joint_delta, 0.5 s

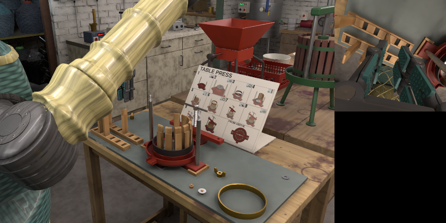R joints 122 7 54 93 -55 -63 68, 723 126 204, 0 0 -100, -3 -100 0, 23. Torso joints 632. Base. Camera -211 -692 652, 77 50 -39, 55 -84 0

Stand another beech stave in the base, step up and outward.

R472474462485495549595500 B500500500
